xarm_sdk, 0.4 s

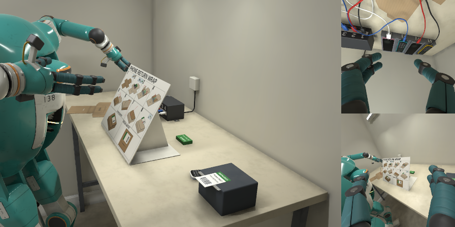R 364 -309 361, 26 96 -9, 92 -28 -27, 126, tips 0 -75 146, 12 74 147, -12 74 147. L 243 547 199, 48 45 -76, -68 73 1, 70, tips 0 44 144, 12 -43 146, -12 -43 146. Base. Camera 681 -941 497, -14 94 -32, 99 15 1
right.set_servo_cartesian([364.1, -308.8, 360.6, -108.7, -73.2, 2.7])
right.set_gripper_position(850)
right.move_thumb(0.0, -74.9, 145.6)
right.move_index(11.5, 73.6, 146.7)
right.move_middle(-11.5, 73.6, 146.7)
left.set_servo_cartesian([243.4, 546.5, 198.9, 179.4, 40.8, -137.7])
left.set_gripper_position(471)
left.move_thumb(0.0, 43.9, 144.4)
left.move_index(11.5, -43.2, 145.6)
left.move_middle(-11.5, -42.9, 145.6)
base.move(0.0, 0.0, 0.0)

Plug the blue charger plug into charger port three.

finish()
